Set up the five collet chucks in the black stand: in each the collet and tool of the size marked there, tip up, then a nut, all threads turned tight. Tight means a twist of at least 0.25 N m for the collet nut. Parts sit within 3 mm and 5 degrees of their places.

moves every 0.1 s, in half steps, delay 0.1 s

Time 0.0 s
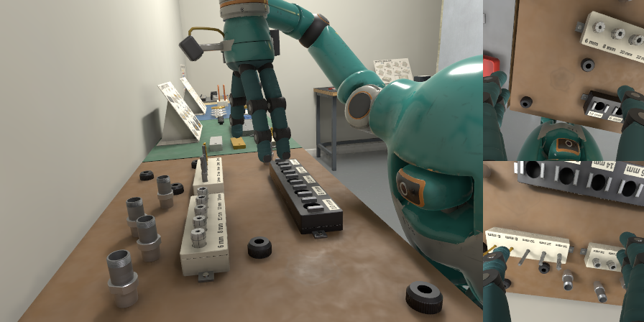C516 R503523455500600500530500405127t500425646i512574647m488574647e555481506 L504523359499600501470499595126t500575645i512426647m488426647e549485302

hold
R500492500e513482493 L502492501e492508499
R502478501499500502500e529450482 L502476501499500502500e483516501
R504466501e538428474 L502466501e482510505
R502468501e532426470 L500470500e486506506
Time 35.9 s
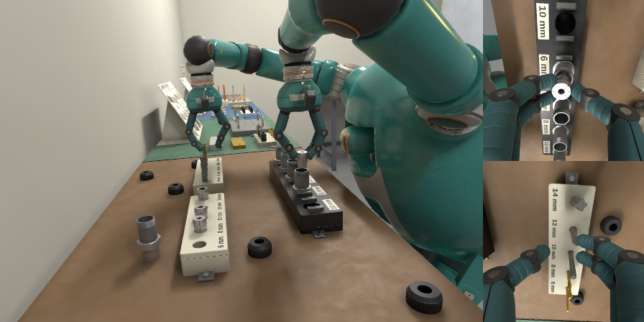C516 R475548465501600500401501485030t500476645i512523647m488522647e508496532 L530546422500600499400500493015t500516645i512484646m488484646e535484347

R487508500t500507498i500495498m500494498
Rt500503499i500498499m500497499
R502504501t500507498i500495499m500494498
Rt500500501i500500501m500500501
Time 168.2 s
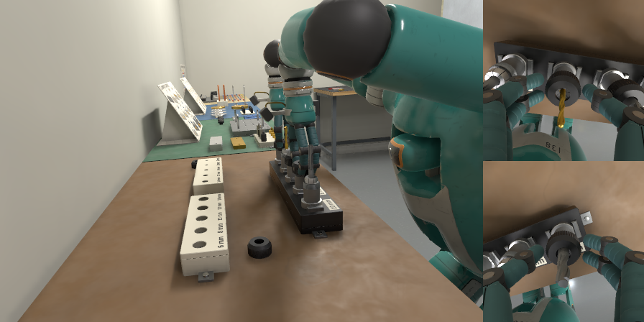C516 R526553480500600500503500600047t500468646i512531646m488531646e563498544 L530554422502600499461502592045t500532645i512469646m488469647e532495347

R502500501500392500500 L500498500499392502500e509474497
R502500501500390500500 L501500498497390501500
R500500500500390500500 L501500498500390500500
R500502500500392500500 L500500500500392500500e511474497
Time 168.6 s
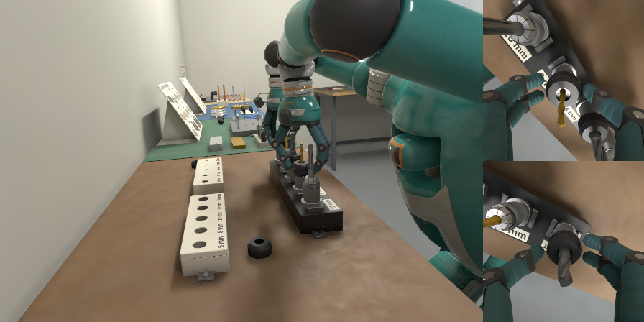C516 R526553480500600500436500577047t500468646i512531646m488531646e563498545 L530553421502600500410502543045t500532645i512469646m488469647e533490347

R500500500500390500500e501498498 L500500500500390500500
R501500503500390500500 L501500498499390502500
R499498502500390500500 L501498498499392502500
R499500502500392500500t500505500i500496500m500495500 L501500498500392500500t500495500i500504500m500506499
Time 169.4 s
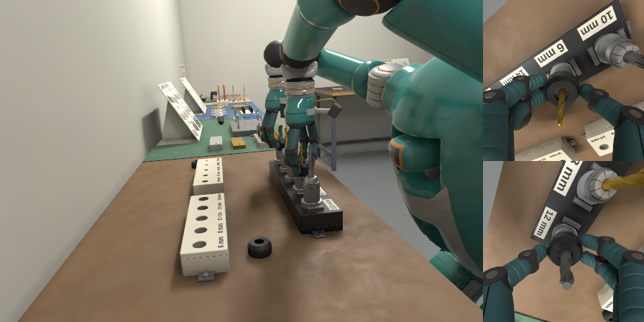C516 R526553480500600500421500439037t500473646i512528646m488527647e563500545 L530554421500600502453502412036t500527645i512473646m488473646e539478348

Rt500503499i500498500m500498500 Lt500501500i500501500m500499500
R500500500500500500500t500508497i500494498m500492498 Lt500494498i500503499m500505499
Rt500514495i500489497m500488497 Lt500488497i500507498m500509498
Rt500515495i500488497 Lt500488497i500508498
R500500500500524500500t500515495i500488497m500488497e501490496 L500500500500526500500m500508498
R500500500500568500500 L500500500500570500500i500508498m500509498
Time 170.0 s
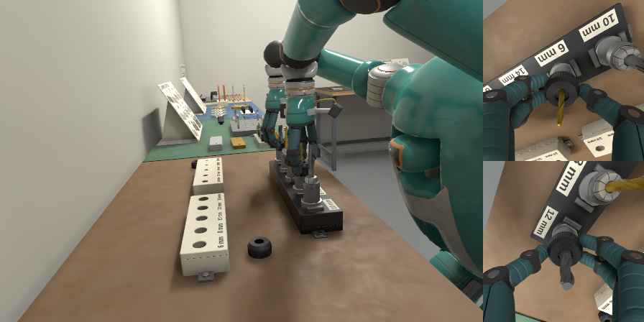C516 R526553480500600500420500441034t500475645i512526646m488526646e563499545 L530554421500600502451502413033t500525645i512475646m488474646e539479347

R500500500500600500500 L500500500500598500500t500489497i500509498
R500500500500610500500 L499500502501608498500
R500500500502608501500 L499500502499608497500t500488497m500510498
R500500500500608500500 L502500501500608500500t500487496
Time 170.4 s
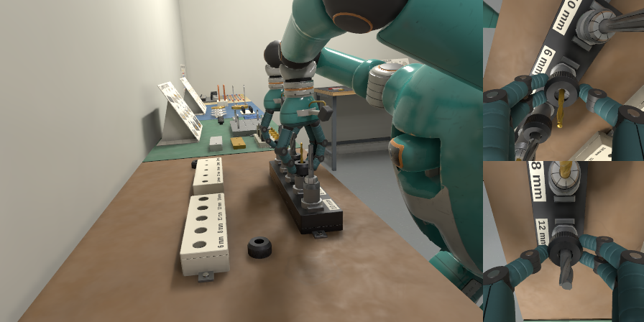C516 R526553480500600500400500509034t500475645i512526646m488525646e563499545 L530554421502600502405502467033t500525645i512475646m488474646e535486347

R500500500500610500500 L502500501500610500500i500510497m500510497e491520501
R500500500500610500500 L502500501500610500500t500486495m500510497
R499500502500610500500e503492499 L502500501501610498500t500485495i500511497m500511497
R499500502500610500500 L502500501499608497500
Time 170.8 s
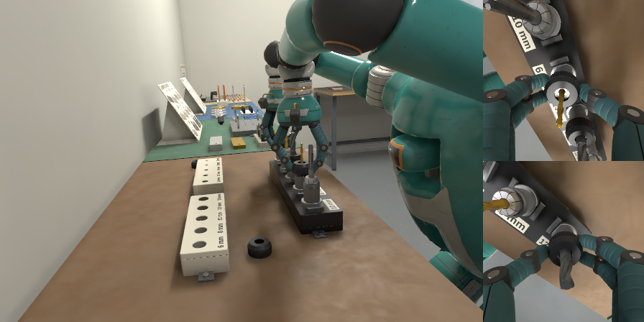C516 R526553480500600500440500580034t500475645i512526646m488525646e563498544 L530554422502600500412501548033t500525645i512476646m488475646e533491347

R499500502500610500500 L502500501498608499500
R499500502500608500500 L503500499500608500500i500510497
R499500502500608500500 L503500499501608498500
R499500502503608499500 L503500499501610498500e495516503
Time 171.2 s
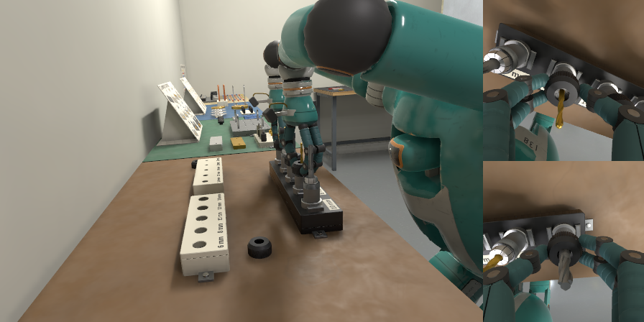C516 R526553480500600500508500600034t500475645i512525646m488525646e563498544 L530554422501600499466502594033t500525645i512476646m488475646e532495348

R501500503503610499500 L503500499500610500500
R501500503500610500500 L503500499498608499500
R501500503500608500500 L503500499498610499500
R501500503500608500500e503492497 L501500498500610500500
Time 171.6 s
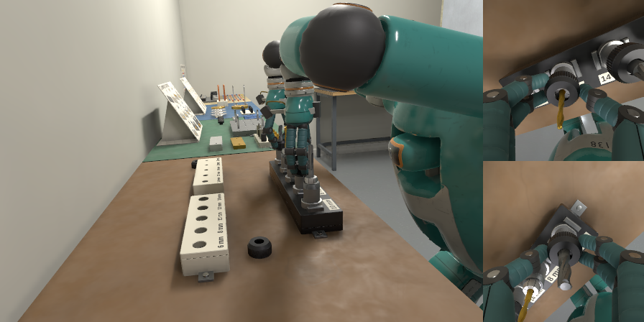C516 R526553480500600500585500553034t500475645i512525646m488525646e563498544 L530554422500600498555502583033t500525645i512476646m488475646e530500349

R502500501502610501500 L501500496501608498500
R502500501502610501500 L501500496499608497500
R501500503500608500500 L501500498500610500500e499508497
R501500503500610500500 L501500498500610500500
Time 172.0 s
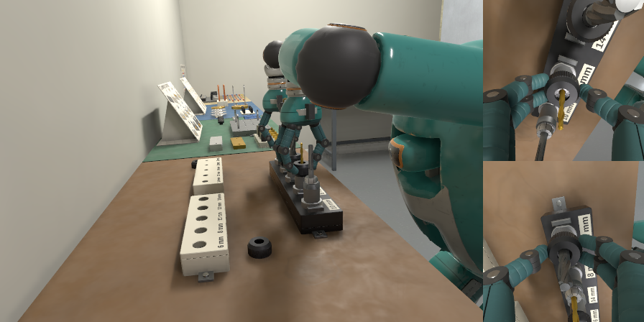C516 R526553480500600501599500483034t500475645i512525646m488525646e563497544 L531554422499600498597502526033t500525645i512476646m488475646e529504348

R502500501500610500500 L501500498500608500500
R502500501500608500500 L499500497501608498500
R502500501500608500500 L499500497501608498500
R502500501500608500500e504492499 L499500497500610500500
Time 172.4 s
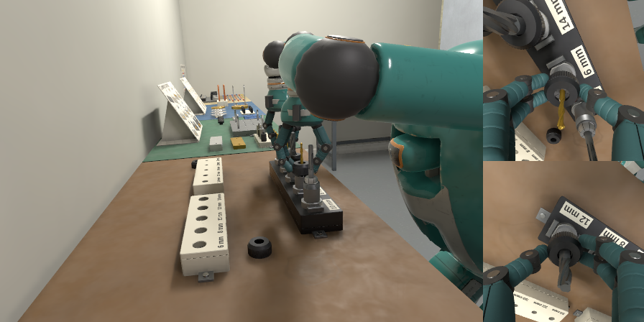C516 R526554480500600500545500411034t500475645i512525646m488525646e563497544 L531554421498600500578502438033t500525645i512475646m488475646e529508347

R502500501500586500500t500508498i500495499m500495499 L500500500500586500500t500492498i500505499m500506499
R502498501500546500500t500499500i500499500m500499500 L500500500500544500500t500501500i500501500m500501500
R502500501500516500500t500498500i500501500m500501500 L500500500500516500500t500502500i500499500m500499500
R500500500t500497500i500502500m500502500 Lt500503500i500497500m500497500
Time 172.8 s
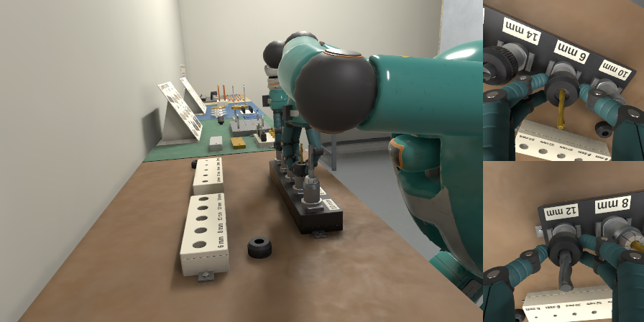C516 R526553480500600500497500400035t500474645i512526646m488526646e564496544 L531554421498600502538502408034t500526645i512475646m488474647e528510347

Rt500497500i500504500m500503500 L500500500t500503500i500496500m500496500
Rt500497500m500503500 Lt500503500i500496500m500496500
Ri500502500 Lt500503500i500498500
R500500500500474500500t500498500 L500500500500474500500i500499500
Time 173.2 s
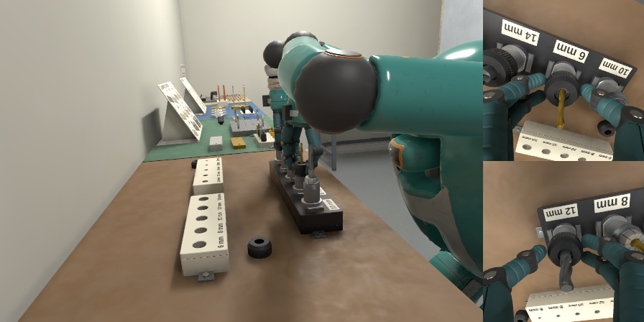C516 R526553480500600500495500400042t500470645i512530646m488529647e564496544 L530554421498600501537502407042t500530645i512471646m488471647e528510347

R500500500500430500500m500501500 L502500501500430500500i500499500
R498500499500402500500 L501500503499402502500t500501500e503476503
R498500499500392500500t500499500i500501500 L501500503499392502500
R500500500500390500500 L500498500499390502500
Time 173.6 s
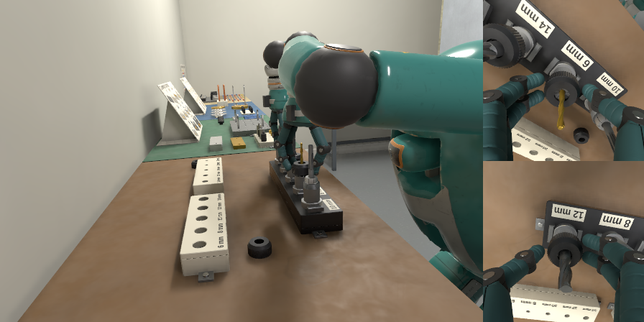C516 R526553480500600500539500408045t500469645i512530646m488530647e564497544 L531554421498600500573502432045t500531645i512470646m488469647e529508347

R501500498500392500500 L500500500500392500500
R499500497500390500500 L499500502500390500500
R498500499500390500500e502496501 L499500502499390502500
R500500500500392500500 L499500502499392502500
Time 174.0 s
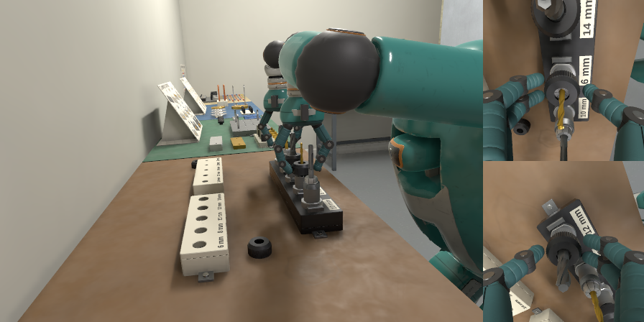C516 R526553480500600500594500467046t500468645i512531646m488530647e563498544 L531554421498600498600502509045t500532645i512469646m488469647e529504348

R503498499500390500500 L500500500499390502500e504480499
R501500498500390500500 L498500499499390502500
R500500500499390502500 L497500501501390503500
R500502500500392500500 L497500501502392501500e505478497
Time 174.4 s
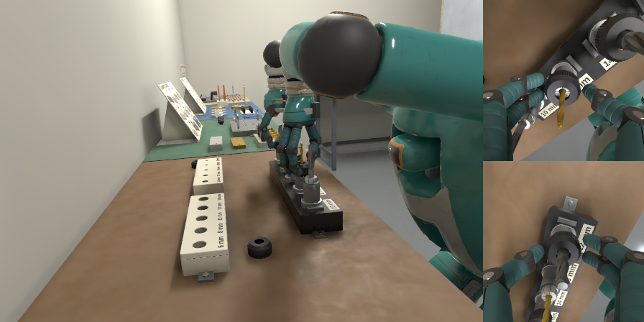C516 R526553480500600500582500557046t500468645i512531646m488530647e563497544 L530554422500600497552503586045t500532645i512469646m488469647e530499349

R501500498500392500500 L498498499500392500500
R501500498500390500500 L498498499499390502500
R502500501500392500500e504496501 L500500500499392502500
R502500501500392500500 L501500498500392500500
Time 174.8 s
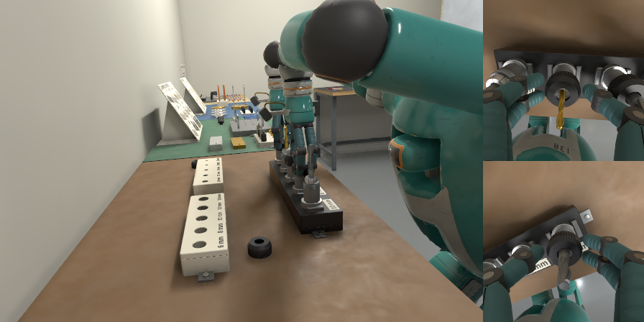C516 R526553480500600500524500597046t500468645i512531646m488530647e563498544 L530554422501600498481502598045t500532645i512469646m488469647e531496348

R502498501500390500500 L501500498500390500500
R500500500500390500500 L499500497499390502500
R499500502500390500500 L498500499499390502500e511472499
R499500502500392500500 L500500500499392502500
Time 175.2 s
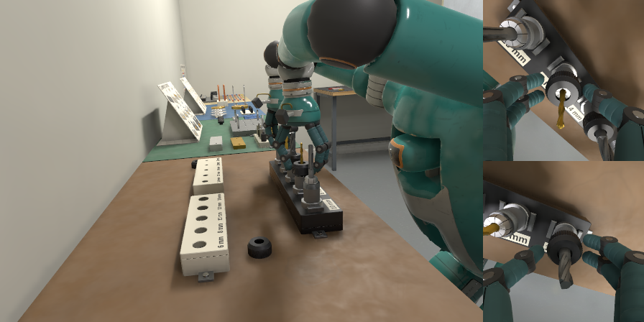C516 R526553480500600500436500576046t500468645i512531646m488530647e563499545 L530554421502600500410502543045t500532645i512469646m488469647e533490347

R500500500500392500500 L501500498500392500500
R500500500500390500500 L501500498500390500500
R500500500500390500500e504496501 L500500500499390502500e515468500
R501500503500392500500t500505500i500495500m500495500 L500500500499392502500t500495500i500505500m500505500
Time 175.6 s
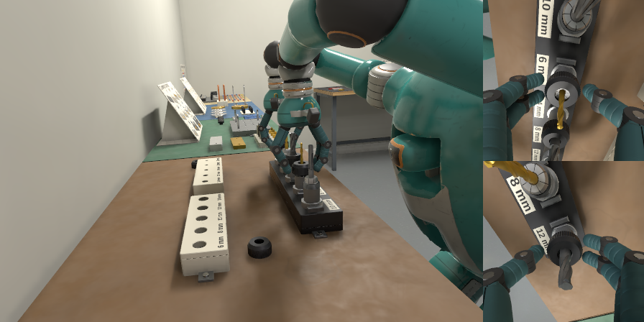C516 R526553480500600500400500504046t500468645i512531646m488530647e563499545 L530554421502600501407502462045t500532645i512469646m488469647e536484347

R499500502500390500500 L501500498499390502500
R500500500500414500500t500505500i500495500m500495500 L501498498500414500500t500495500m500505500
R500500500500460500500t500505500i500495500m500495500 L500500500500460500500t500495500i500504500m500505500
R500500500500490500500t500505500i500495500m500499500 Lt500495500i500499500m500501500
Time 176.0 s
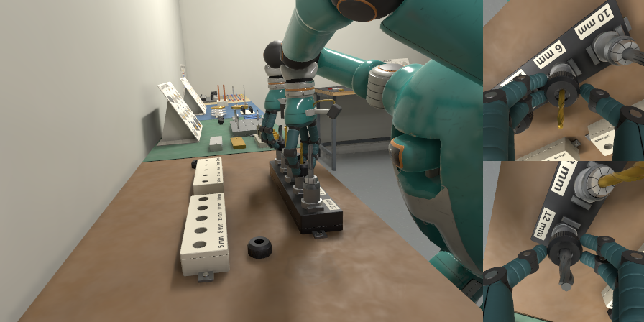C516 R526553480500600500420500440037t500473645i512527647m488526647e563499545 L530554421500600502452502412037t500527645i512473646m488473647e538479348

Rt500503499i500498499m500497499 L500500500500500500500t500495499i500504499m500504499
Rt500508497i500494498m500493498 Lt500490497i500508498m500508498
R500500500500524500500t500516494i500488496m500487496 L500500500500522500500t500485494i500513496m500513496
R500500500500564500500t500520492i500484495m500484495 L500500500500564500500t500481493i500515496m500515495
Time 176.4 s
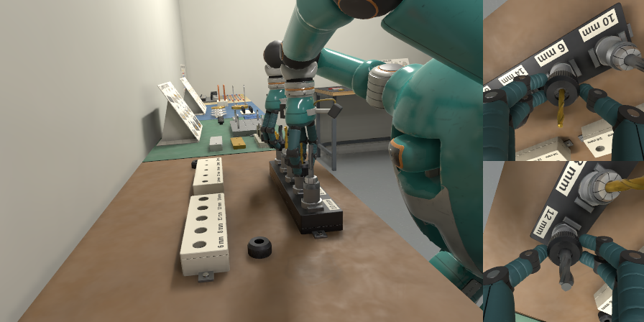C516 R526553480500600500420500441034t500475645i512526646m488525647e563499545 L530554421500600502451502413034t500525646i512474646m488475647e538480348

R501500498500590500500t500516495i500487497m500486496 L499500502501594498500t500484494i500513496m500513496
R501500498500598500500t500516495 L499500502501602498500e489522496
R500500500500600500500 L500500500500602500500
R500500500500602500500 L502500501500602500500i500513497
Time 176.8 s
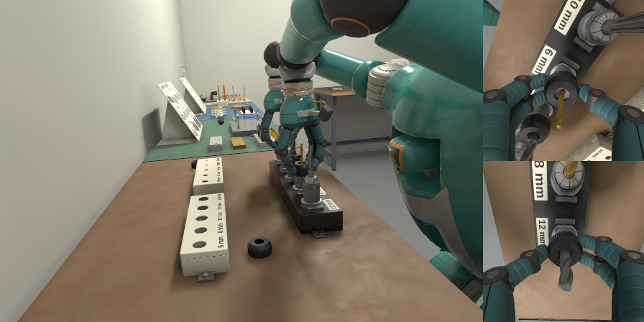C516 R526554480500600500400500503033t500475645i512525646m488525646e563499545 L530554421501600502407502463033t500525645i512475646m488475646e536485347

R500500500501602498500 L502500501501604498500
R500500500501600498500e501492498 L502500501501602498500t500483494m500513496
R500500500500600500500 L502500501500602500500t500480492i500515495m500515495
R500500500500600500500t500520493i500486496m500485496 L502500501500602500500t500478492i500517495m500517495
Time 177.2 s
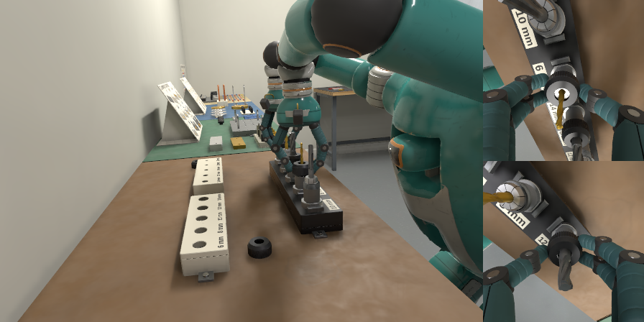C516 R526554480501600500430500572033t500475645i512524646m488524646e563498544 L530554422502600500408502539033t500525645i512475646m488475646e533491347

R499500502500602500500t500517494i500488496m500487496 L502500501501604498500t500477490i500518494m500518494
R499500502500602500500 L503500499501604498500e494518500
R500500500500602500500t500518493i500487496m500486496 L503500499500602500500
R500500500501600498500t500521492i500485495m500484495 L503500499500602500500
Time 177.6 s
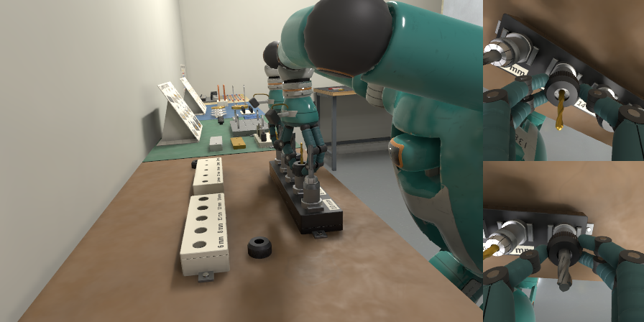C516 R526554480500600499490501600033t500475645i512524646m488524646e563498544 L530554422502600499454501589032t500525645i512476646m488476646e532495347

R499500502501600498500t500520493i500486496m500485496 L503500499501604498500
R499500502502600501500t500518494i500487497m500486496 L501500498501604498500
R501500503502602501500t500521493i500485496m500484496 L501500498500602500500e496514499
R501500503500600500500t500523491i500483495m500482494e504496499 L501500498500602500500
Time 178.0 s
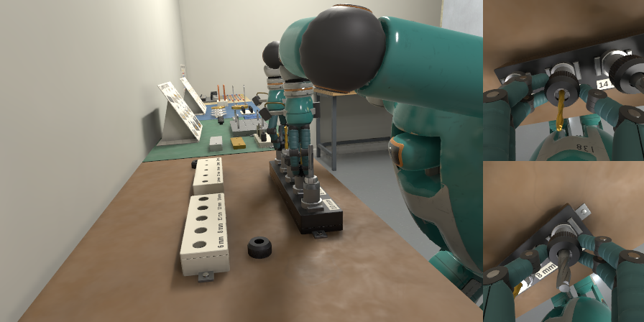C516 R526554480500600500562500579033t500475645i512524646m488524646e563498544 L530554422501600499530501595032t500525645i512476646m488476646e530499348

R501500503500600500500t500524490i500483494 L501500498500602500500
R501500503501600498500 L501500498500602500500
R502500501501602498500 L501500498500604500500
R502500501500600500500 L501500498501602498500
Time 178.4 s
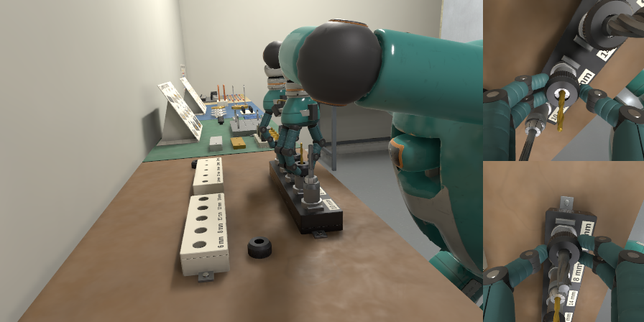C516 R526554480500600500600500504032t500475645i512524646m488524646e563498544 L531554422499600499592502538032t500525644i512476646m488476646e529504348

R502500501500586500500e504492499 L501500498501588498500t500480492i500515495m500516495e499508497
R502500501501560498500 L500500500500562500500t500477491i500517494m500517494
R502500501500544500500 L500500500500544500500t500480493i500516495m500516495
R502500501500538500500 L500498500500538500500t500482494i500514496m500514496
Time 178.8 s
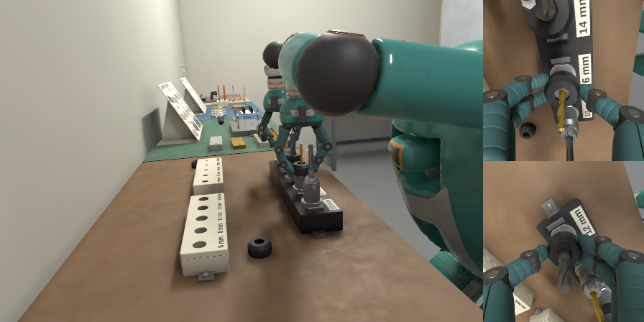C516 R526554480500600500589500453032t500475645i512524646m488524646e563497544 L531554421498600500599502485032t500525644i512475646m488476646e529505348

R502500501500536500500 L500498500500538500500t500480492i500516495m500516495
R500500500500538500500 L500500500500538500500t500477491i500517494m500517494
R500500500500532500500 L500500500500532500500
R502500501501522498500 L500498500500522500500
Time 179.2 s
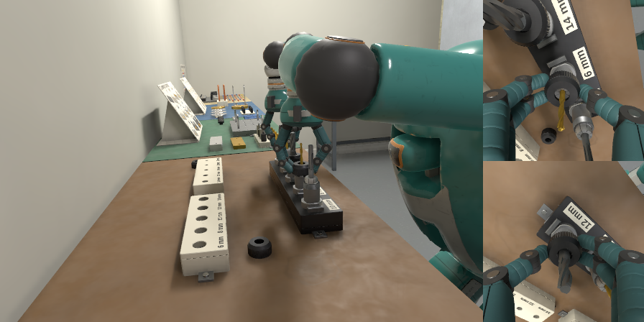C516 R526554480500600500570500429032t500475645i512524646m488524646e564497544 L531554421498600500590502456032t500525645i512476646m488476646e529507347

R500500500500496500500 L500500500500496500500i500517495
hold
hold
hold
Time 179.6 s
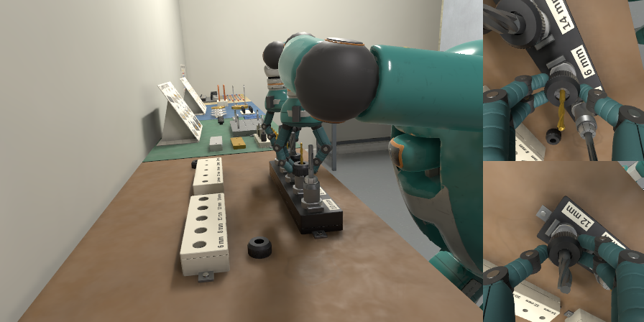C516 R526554480500600500570500429032t500475645i512524646m488524646e564497544 L531554421498600500589502455032t500525645i512476646m488476646e529507347

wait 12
Rt500515495i500489497m500488497
R500494500t500503500i500498500m500498500
R500478500t500499500i500501500m500501500
R500458500t500498500i500502500m500502500
R500436500t500497499i500503499m500503499
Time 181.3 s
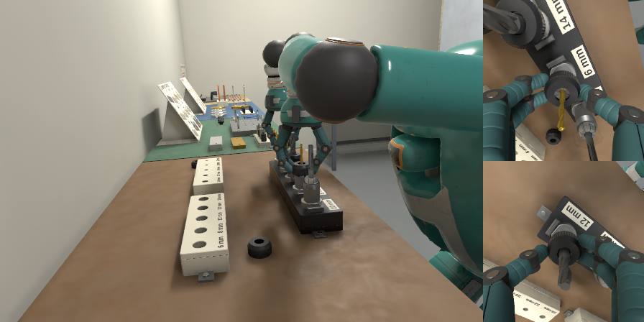C516 R526552480500600500570500428035t500473645i512525647m488526647e564497544 L531554421498600500589502455032t500525645i512476646m488476646e529507347

R495426503t500493500i500507500m500508500
R474434515500490500500t500493500i500507500
R449452530500478500500
R430484543502470501500
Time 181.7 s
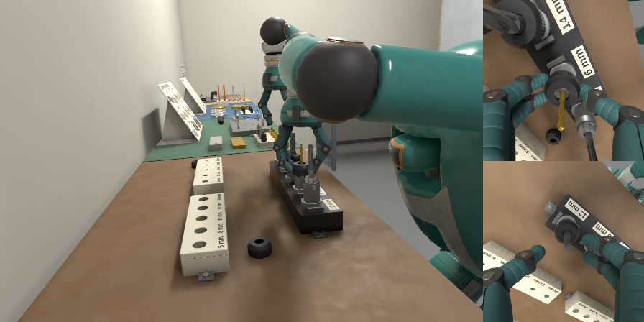C516 R523537481500600499572500431046t500468645i512531646m488531647e563494543 L531554421498600500589502455032t500525645i512475646m488476646e529507347

R419516550502466501500
R414536552502464501500e481512494
R414544552502464501500e476512490
R415546551502464501500e474516490
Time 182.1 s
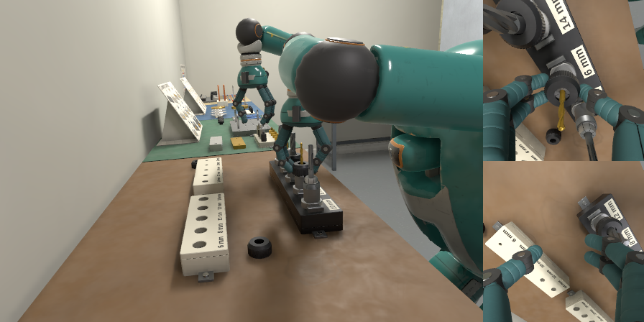C516 R504540493500600500589499454051t500466645i512533646m488533647e558497541 L531554421498600500589502455032t500525645i512476646m488476646e529507347

R414548552499464502500e467518485
R417548551501466503500
R417548551501466503500
R415548551501464503500
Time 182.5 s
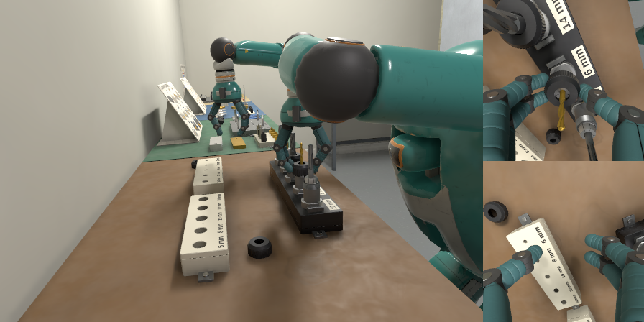C516 R485550504501600500598499479051t500466645i512533646m488533647e550501537 L531554421498600500589502455032t500525645i512476646m488476646e529507347

R414548552501464503500 L500500500500502500500
R417550551502464501500 L500500500500514500500
R422550547502468501500 L500500500500528500500
R440546536501476503500 L500500500500536500500
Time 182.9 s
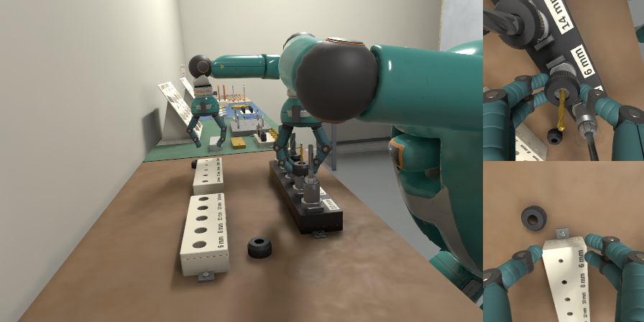C516 R467560515501600499600499506051t500466645i512533646m488533647e538508527 L531554421498600500586502449032t500525645i512475646m488476646e529508347

R461538523503484503500 L500500500500536500500
R513488492500506500500 L502500501500490500500
hold
hold
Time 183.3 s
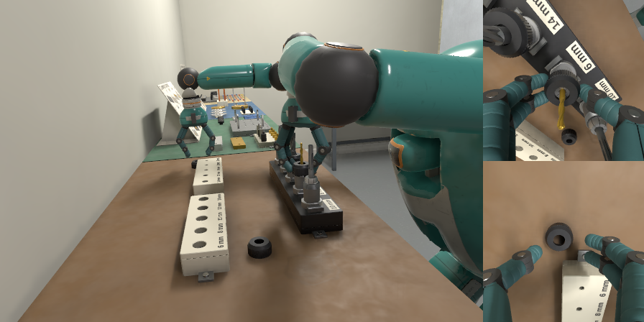C516 R463562517501600499599499510051t500466645i512533646m488533647e537508527 L530554421498600500583502445032t500525645i512475646m488477646e529508347

hold
Li500519494m500516495
hold
R499500502500490500500 Lt500485495i500512496m500510497
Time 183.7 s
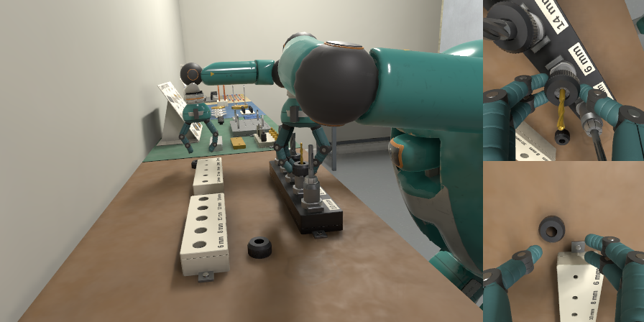C516 R464562517501600499600499510051t500466645i512533646m488533647e537509527 L530554421498600500583502445032t500525645i512475646m488476646e529508347

R494506505500458500500 L500498500t500496499i500503499m500503499
R488512505500428500500 L500492500t500501500i500499500m500499500
R486514506499418502500 L500472500500498500500t500502500i500498500m500498500
R487514507499416502500 L495448494500492500500t500503500i500497500m500497500e508462496
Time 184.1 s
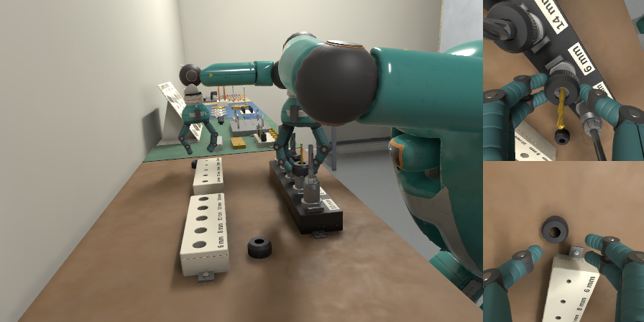C516 R462564518501600499589499546051t500466645i512533646m488533647e535510525 L531553421498600500583502445036t500527645i512473646m488474646e529507347

R487512507502416501500 L486424479500472500500t500505500i500495500m500495500e519428481
R489512503502428501500 L475416461501448498500t500506500i500495500m500494500e525426466
R494508500500460500500 L464426442501428498500t500505500i500496500m500495500e526448452
R497502501 L457448432501414498500e526464443
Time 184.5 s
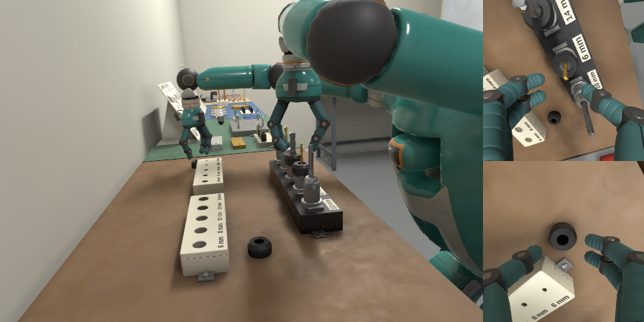C516 R460567519501600500551500586051t500466645i512533646m488533647e533512523 L527537415499600500596502471046t500532645i512469646m488469646e534493340

L455484429500408500500m500498500e523486442
L456518427500406500500e519504439
L455550429500410500500t500501501
L458566434500414500500
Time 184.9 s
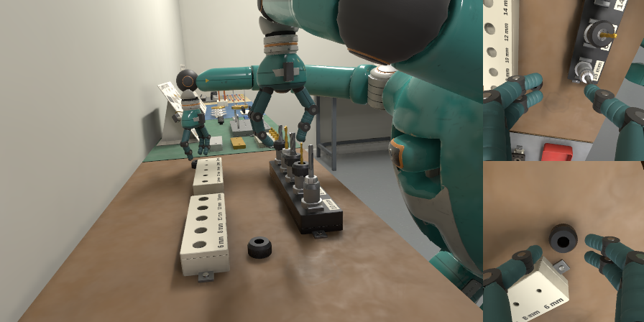C516 R460567519501600500550500587051t500466645i512533646m488533647e533512523 L518534401499600500595501531049t500534645i512467646m488467646e537492330

R500502500500500500500 L462580440498422499500
L464586442500426500500
L467588445500430500500
L473582454500440500500
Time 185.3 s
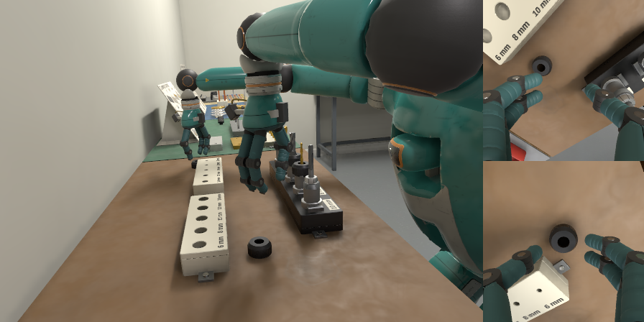C516 R459567519501600500550500587051t500466645i512533646m488533647e533512523 L509554386500600500554500584050t500535646i512467646m488467646e541502317

L481568467500458500500
L487548481500476500500
L494522492499490502500
hold
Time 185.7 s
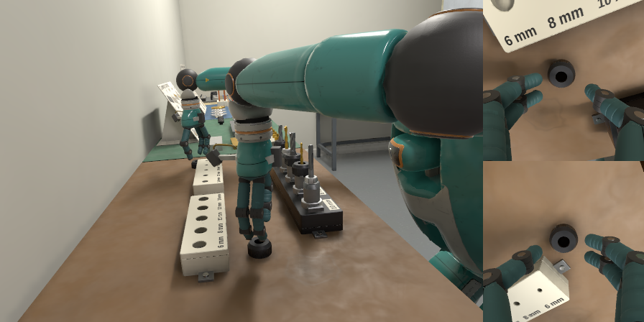C516 R459567519501600500550500587051t500466645i512533646m488533647e533512523 L505567379501600501528499596050t500535646i512467646m488467646e541507314

L502500501498500499500
hold
L499500502500500500500
R500504500 L497502501
